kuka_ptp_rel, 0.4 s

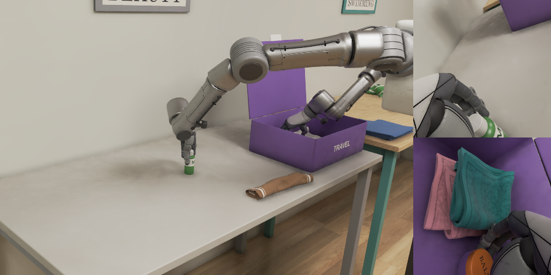R joints 58 49 -101 104 10 -49 57, 610 -176 30, 21 -34 -92, 72 69 -10, 51, tips 13 18 134, 25 84 136, 7 85 136, -11 81 132. L joints 66 62 -120 61 8 36 73, 664 423 59, -5 -4 -100, -61 79 0, 42, tips 14 -22 134, 25 -80 136, 6 -81 135, -11 -80 131. Torso joints 827. Base. Camera -479 1556 667, 65 -69 -31, -71 -70 7

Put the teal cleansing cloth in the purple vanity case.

R: GRIP(54.5)
R: SET_thumb({thumb_x -0.3, thumb_y -3.2, thumb_z 0.6})
R: SET_index({index_x -0.5, index_y 4.7, index_z 0.2})
R: SET_middle({middle_x 0.0, middle_y 3.1, middle_z 0.3})
R: SET_ring({ring_x 0.0, ring_y 2.0, ring_z 0.0})
L: GRIP(39.1)
L: SET_thumb({thumb_x 0.8, thumb_y -1.6, thumb_z -0.4})
L: SET_index({index_x 0.0, index_y 1.8, index_z -0.6})
L: SET_middle({middle_x 0.0, middle_y 2.2, middle_z 0.5})
L: SET_ring({ring_x 0.0, ring_y 0.8, ring_z 0.0})
